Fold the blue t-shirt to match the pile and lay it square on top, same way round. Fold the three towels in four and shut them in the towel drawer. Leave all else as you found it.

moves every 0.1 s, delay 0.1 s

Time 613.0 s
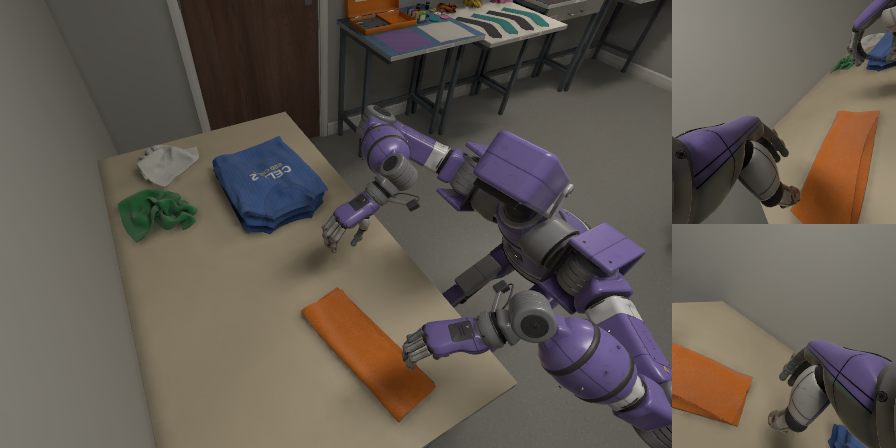C547 R507683405477597487415474454046t515517624i521577626m504578626r487578622e531656498 L545683335474597499596526505046t515484625i521423626m504423626r487422622e642672301

R500500500 L500500500
hold
Li500499500m500499500
R499500502 L498501502500502500500
R499499503 L495503504500505499500t500501500i500499500r500499500
R498499505 L492505507500508498500
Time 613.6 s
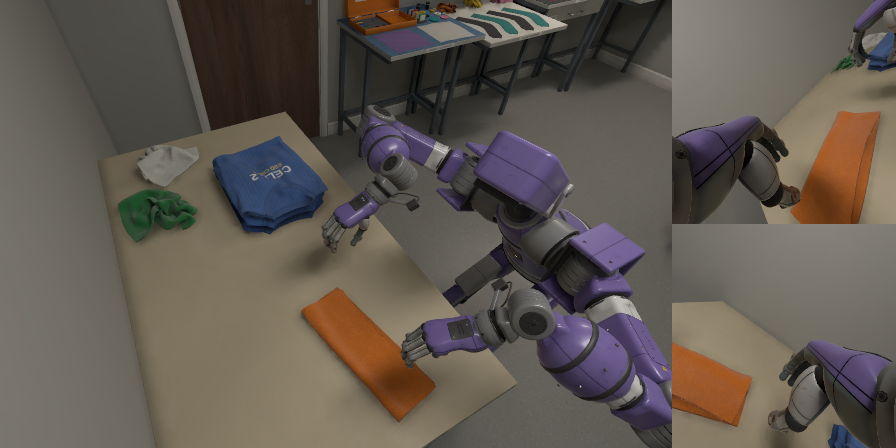C547 R507683405477597487415474454046t515517624i521577626m504578626r487578622e531657498 L545683335474597499596526505047t515484625i521422626m504422626r487422622e641672301

R497499507 L489506508499510497500t500502500i500498500m500498500r500498500
R496499509 L486508510499512497500
R495499510 L484511513499515496500
R495499510 L484513514499516496500t500501500i500499500r500499500
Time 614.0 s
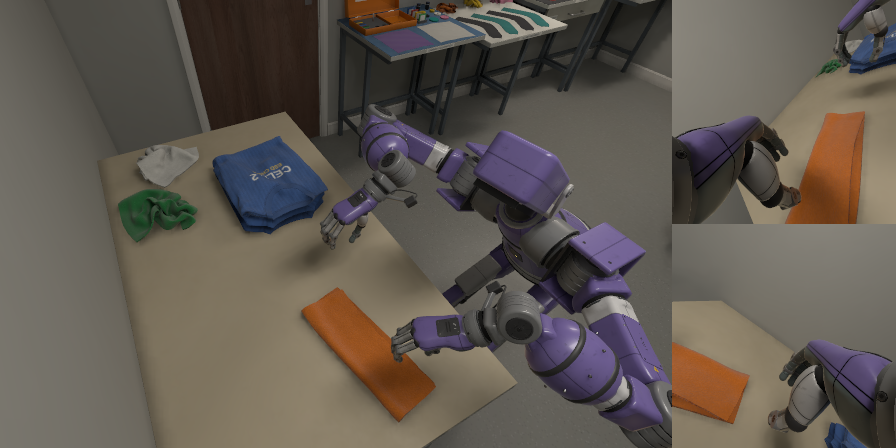C547 R506683408477596487415474454046t515517624i521577626m504578626r487578622e532657501 L540686338478597501597522491050t515486625i521421626m504420626r487420622e635673301

R495499511 L484514514499516496500t500502500i500498500m500498500r500498500
R496498511 L484515513499516497500
R496499511 L484515513499516496500t500502500i500498500
R496499511 L484516514499516496500m500499500r500499500
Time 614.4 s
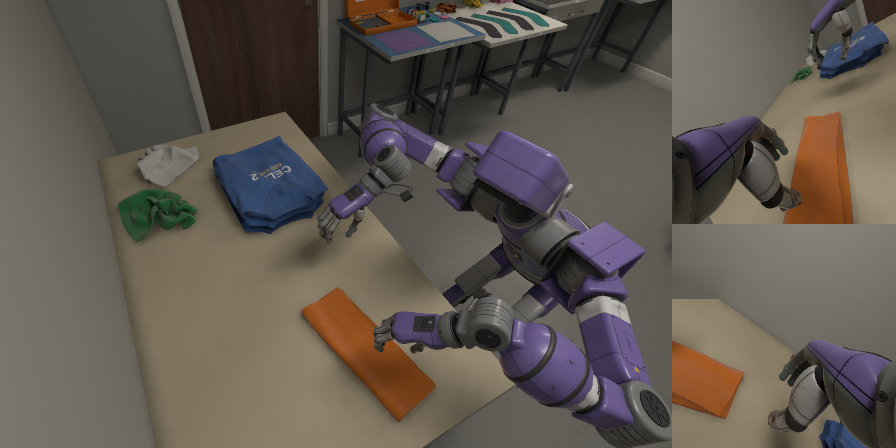C547 R504682413477597487415474454046t515517624i521577626m504578626r487578622e534659505 L534692344484599504594516469053t515487625i521419626m504419626r487418622e626675303

R496500511 L484517514499516496500t500502500i500498500m500498500r500498500
R496500510 L484517514498516497500
R496500511 L484518515498516496500t500502500e475504511
R496500511 L484520517497516496500e473503513
